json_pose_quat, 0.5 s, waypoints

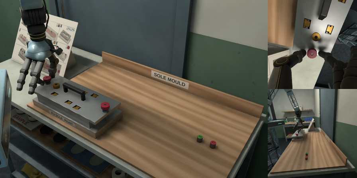R 283 447 118, 0 0 -100, -70 -72 0, 40, tips 0 -33 176, 30 121 160, 0 30 178, -30 121 160. Base. Camera 314 -640 729, 26 79 -55, 95 -32 0
{"arm": {"position": [0.283, 0.447, 0.118], "rotation": [0.001, 0.927, -0.376, 0.002], "gripper": 0.040, "thumb": [0.000, -0.033, 0.176], "index": [0.030, 0.121, 0.160], "middle": [0.000, 0.030, 0.178], "ring": [-0.030, 0.121, 0.160]}, "base": [0.000, 0.000, 0.000]}

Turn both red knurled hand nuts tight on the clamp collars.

{"arm": {"position": [0.283, 0.447, 0.116], "gripper": 0.039, "index": [0.030, 0.125, 0.157], "ring": [-0.030, 0.124, 0.158]}}
